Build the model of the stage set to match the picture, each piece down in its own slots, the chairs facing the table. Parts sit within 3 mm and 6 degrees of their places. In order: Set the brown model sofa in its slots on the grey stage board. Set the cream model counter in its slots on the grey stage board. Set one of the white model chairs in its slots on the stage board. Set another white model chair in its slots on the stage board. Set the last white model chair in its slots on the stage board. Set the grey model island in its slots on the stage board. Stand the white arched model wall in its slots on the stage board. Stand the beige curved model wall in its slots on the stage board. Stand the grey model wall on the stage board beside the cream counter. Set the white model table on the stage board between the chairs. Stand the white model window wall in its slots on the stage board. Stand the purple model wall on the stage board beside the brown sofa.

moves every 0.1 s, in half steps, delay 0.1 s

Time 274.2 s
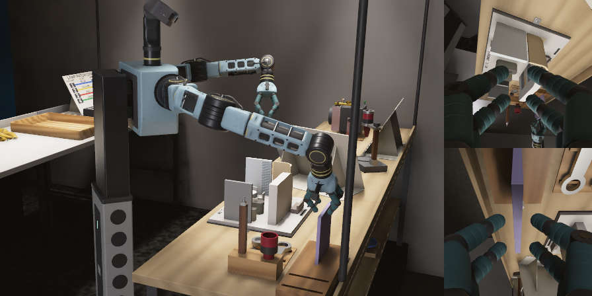C515 R579647643518589542408500539027t518479632i519521631m481521631r481478631e499578643 L549614829497588452600500494019t519517631i519482631m481483631r481517631e474574856

R505540522
R501526513
hold
hold
hold
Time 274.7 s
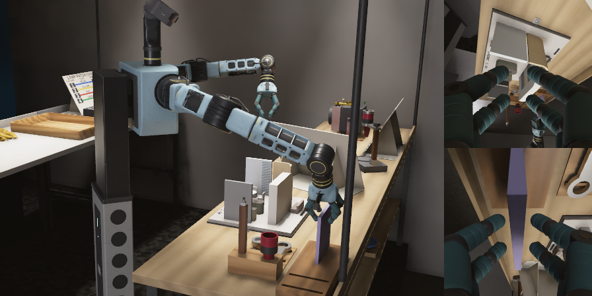C515 R581654647518589542408500539027t518479632i519521631m481521631r481478631e502579645 L549614829497588452600500494019t519517631i519482631m481483631r481517631e474574856

hold
Rt500506500i500494500m500495500r500506500
hold
Rt500506500i500494500m500495500r500506500
Rt500507500i500494500m500495500r500506500
Rt500506500i500494500m500495500r500506500
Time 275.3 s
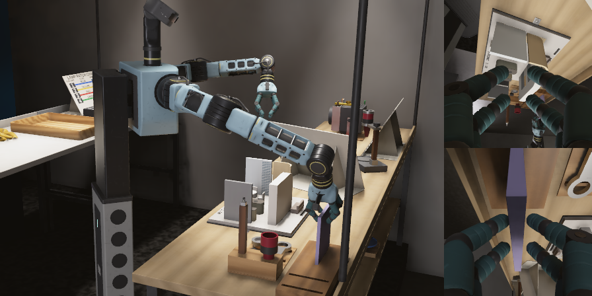C515 R581655647518589542408500539016t518484632i519516631m481517631r481483631e502579645 L549614829497588452600500494019t519517631i519482631m481483631r481517631e474574856

Rt500507500i500494500m500495500r500506500
Ri500494500m500495500r500506500
Rt500501499i500499499m500495500r500506499
Rt500508496i500489495m500491496r500509496
Rt500519490i500473485m500475486r500524486
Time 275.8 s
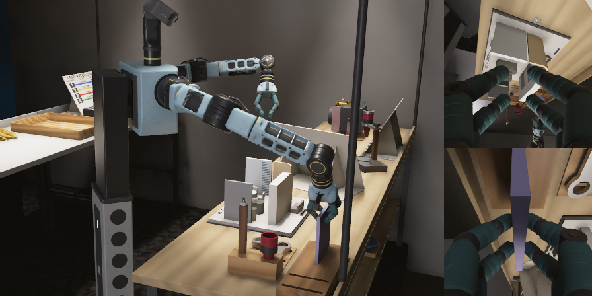C515 R581654647518589542408500539007t518489632i519513632m481513632r481490632e502579645 L549614829497588452600500494019t519517631i519482631m481483631r481517631e474574856

Rt500527483i500461473m500463474r500536473
Rt500529481i500459469m500461470r500538470
R496492502t500528482
R496476502r500537471
R497454504
R499426514
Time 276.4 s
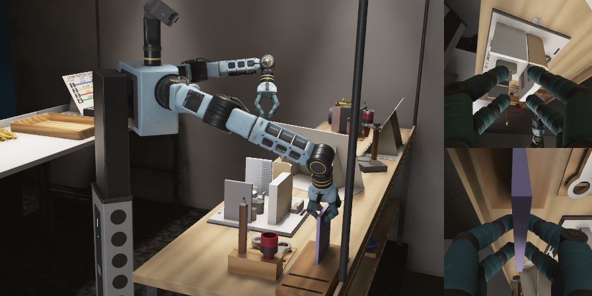C515 R581654647518589542408500539003t518492631i519511631m481511631r481492631e502578645 L549614829497588452600500494019t519517631i519482631m481483631r481517631e474574856

R498406530501500502500
R500402566502500504500
R504412603
R506430636503500505500
R509446653505500504500
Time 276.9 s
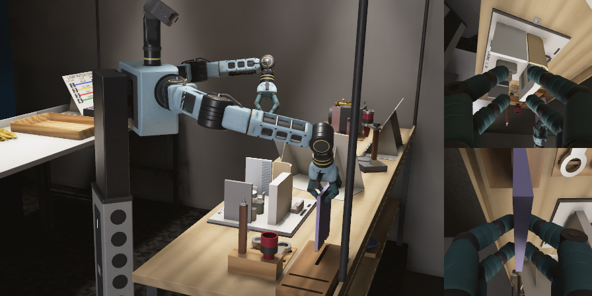C515 R581639655517589543408499539003t518492631i519511631m481511631r481492631e497577642 L549614829497588452600500494019t519517631i519482631m481483631r481517631e474574856

R509460662505500504500
R508472664505500504500
R507480667505498504500
R507486667505500504500
R508492669505500504500
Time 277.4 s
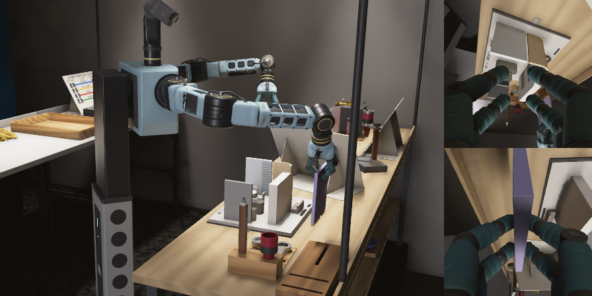C515 R584632684514589544408495539003t518492631i519511631m481511631r481492631e501576644 L549614829497588452600500494019t519517631i519482631m481483631r481517631e474574856

R508498669505500504500
R507504667505500504500
R507510667505500504500
R507516667505500504500t500527484
R506524665505500504500
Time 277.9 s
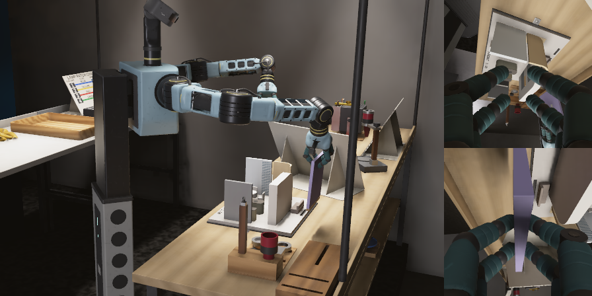C515 R586632716511588546408491539003t518492631i519511631m481511631r481492631e513575653 L549614829497588452600500494019t519517631i519482631m481483631r481517631e474574856

R506534661505500504500
R508544651505500504500
R506556627
R504564598504500503500
R500566562e532490562
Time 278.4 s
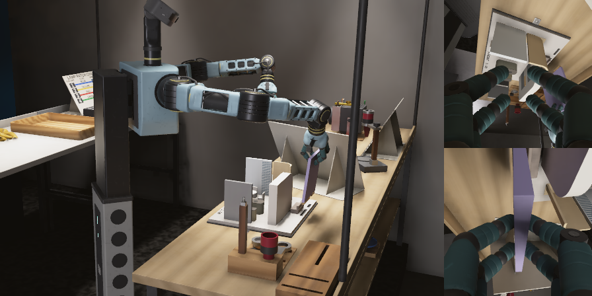C515 R588639746508587548409487539003t518492631i519511631m481511631r481492631e526578670 L549614829497588452600500494019t519517631i519482631m481483631r481517631e474574856

R498558530e523484547
R499538510e513484527
hold
hold
R499502498
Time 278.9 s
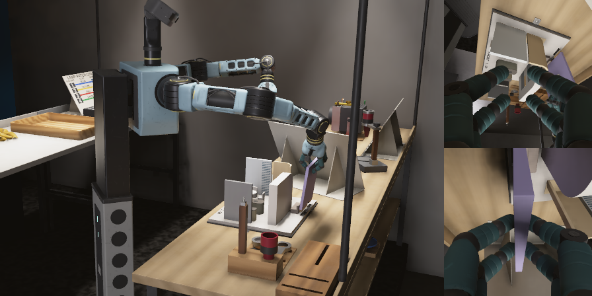C515 R588649754507587549409486538003t518492631i519511631m481511631r481492631e530577677 L549614829497588452600500494019t519517631i519482631m481483631r481517631e474574856

hold
hold
hold
R497502499
R500506500501498502500
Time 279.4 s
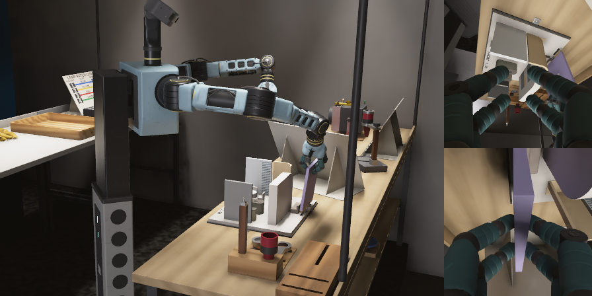C515 R588649753508587549409486539003t518492631i519511631m481511631r481492631e530577677 L549614829497588452600500494019t519517631i519482631m481483631r481517631e474574856

R500510500502496504500
R500512500
R500512500
R499508498
R494504494
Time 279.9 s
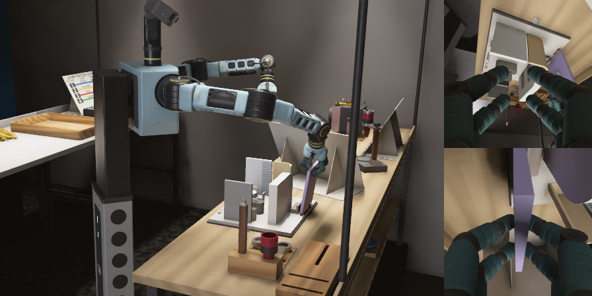C515 R589652753505586550408484537003t518492631i519511631m481511631r481492631e530579679 L549614829497588452600500494019t519517631i519482631m481483631r481517631e474574856

hold
R496502500496500502500
R500500504495500503500
R506500506
R508500502
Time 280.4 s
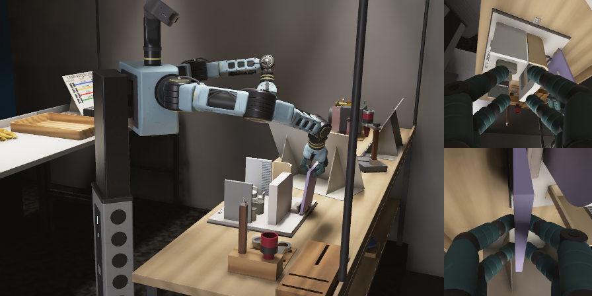C515 R589653753504587549408484537003t518492631i519511631m481511631r481492631e531579679 L549614829497588452600500494019t519517631i519482631m481483631r481517631e474574856

R509498500
R505498497
R504498498499500498500
R497498499498500496500t500526485m500461470
R492500502497500495500
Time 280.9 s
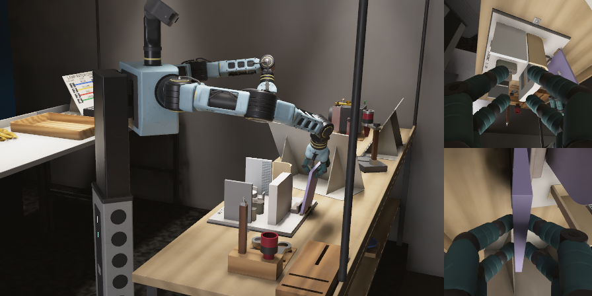C515 R591653753504588548409484537003t518492631i519511631m481511631r481491631e531579681 L549614829497588452600500494019t519517631i519482631m481483631r481517631e474574856

R487500505498500492500
R483500507497500490500
R483500507497500490500
R481500506497500490500
R482500505497500490500
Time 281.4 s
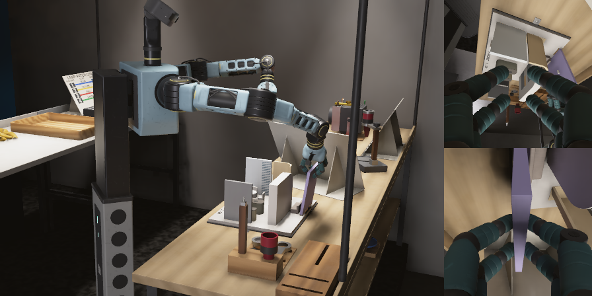C515 R589653754508588546408489538003t518492631i519511631m481511631r481491631e531578680 L549614829497588452600500494019t519517631i519482631m481483631r481517631e474574856

R481500506494500489500
R482500508495498491500i500459468
R482500508495498491500
R483504507498498492500
R485506506498500492500
